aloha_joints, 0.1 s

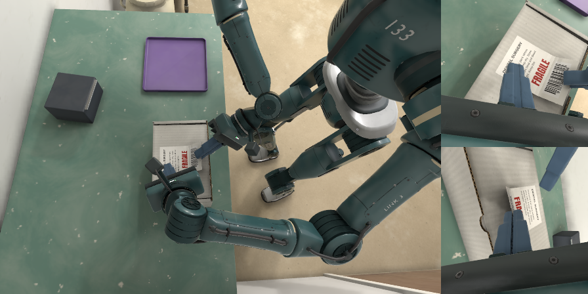R joints 91 -1 -119 103 -154 77 40, 481 89 110, 81 17 -55, 58 -13 81, 0. L joints 51 27 -37 74 84 -82 124, 568 114 127, 7 -69 -72, -99 -12 1, 0. Torso joints 418. Base. Camera 544 308 744, -17 -33 -93, -96 28 8
[0.892, 0.475, -0.644, 1.284, 1.465, -1.439, 2.156, 0.00, 1.593, -0.015, -2.074, 1.796, -2.691, 1.341, 0.692, 0.00, 0.418, 0.000, 0.000, 0.000]

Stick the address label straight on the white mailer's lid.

[0.874, 0.434, -0.666, 1.269, 1.435, -1.403, 2.151, 0.00, 1.585, -0.015, -2.081, 1.793, -2.700, 1.339, 0.696, 0.00, 0.418, 0.000, 0.000, 0.000]
